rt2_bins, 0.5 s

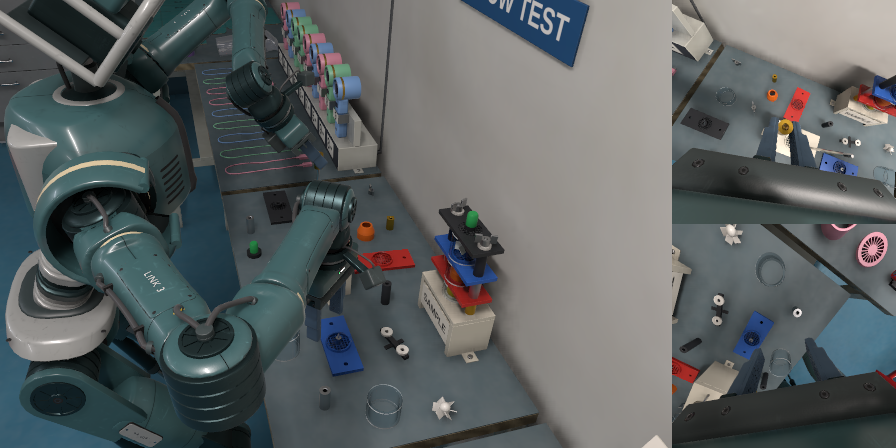R 329 -274 157, 0 0 -100, -71 -71 0, 58. L 396 51 251, 59 11 -80, 18 -98 0, 17. Base. Camera 159 -887 790, 23 78 -58, 96 -27 3

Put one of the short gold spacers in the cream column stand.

0 128 128 128 128 128 128 122 128 128 123 128 128 128 255 128 128 128
